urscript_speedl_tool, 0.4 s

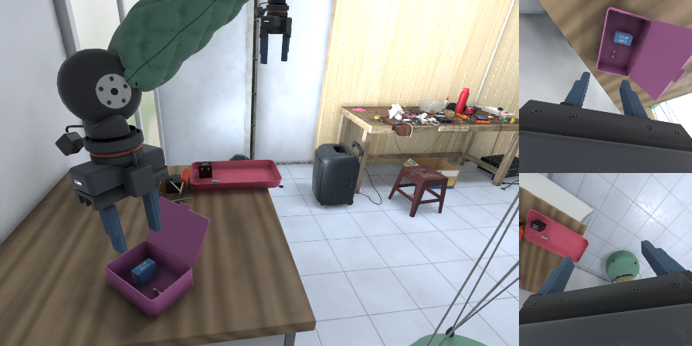R 53 98 1015, 0 100 0, 59 0 81, 110. L -170 283 346, 7 100 -5, 55 0 83, 50. Camera 434, 2 45 89, 100 -4 0

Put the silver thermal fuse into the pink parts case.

speedl(in_tool([0.001, 0.000, 0.000, 0.00, 0.00, 0.00]), a=5) # right
rq_move(0) # right
speedl(in_tool([-0.001, -0.005, -0.016, 0.00, 0.00, 0.00]), a=5) # left
rq_move(140) # left
